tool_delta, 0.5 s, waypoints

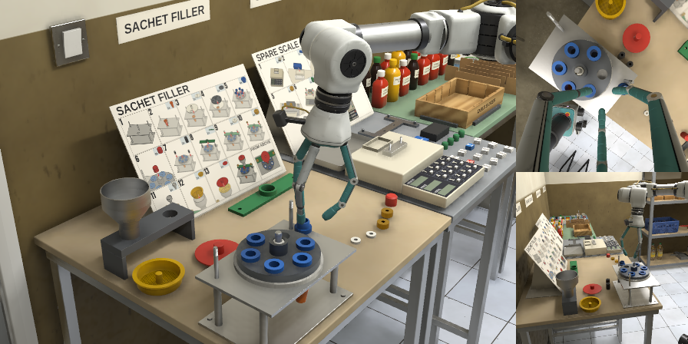R 88 596 1048, -15 99 0, 52 8 85, 47, tips 0 -30 200, 26 15 200, -26 15 199. Base. Camera 776, 0 44 90, 100 1 0

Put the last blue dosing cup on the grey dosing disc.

R517551493526523468499t500500500i500500500m500500501 B500500500
